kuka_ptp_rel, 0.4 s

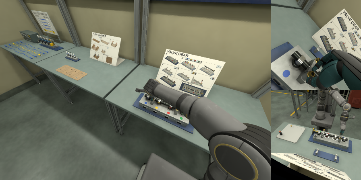R joints -13 16 40 101 -50 52 77, 427 301 106, -1 0 -100, 100 0 -1, 9, tips 13 24 105, 14 53 105, 6 38 53. Torso joints 452. Base. Camera 10 199 597, 62 34 -71, 49 -87 0

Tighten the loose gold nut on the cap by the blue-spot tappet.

PTP_REL {A1 31.78, A2 13.36, A3 28.06, A4 -1.72, A5 23.39, A6 -7.09, A7 -68.87}
GRIP(9.7)
SET_thumb({thumb_x 0.1, thumb_y -1.0, thumb_z -0.5})
SET_index({index_x -0.5, index_y 1.7, index_z 0.0})
SET_middle({middle_x 0.0, middle_y -0.5, middle_z 3.9})
